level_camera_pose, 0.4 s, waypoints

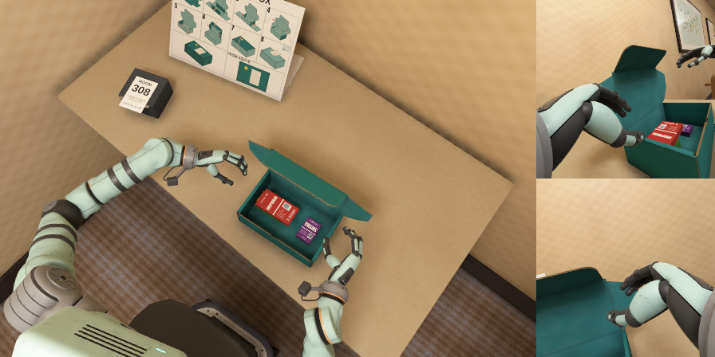R 149 925 221, -21 39 90, 90 -29 34, 36, tips 12 15 104, 18 64 105, 3 64 105. L -93 998 401, 66 63 -42, -75 53 -38, 36, tips 13 -15 105, 18 -64 105, 3 -64 105. Base. Camera 1144, -1 93 37, 100 1 0
R537731305479539590590471534036t500500500i500500500m500500500 L477750350566563458425553462036t500500500i500500500m500500500 B500500500

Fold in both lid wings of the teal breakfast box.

R557735310474543587596500528037 L476747357582543463447535423036t500501500
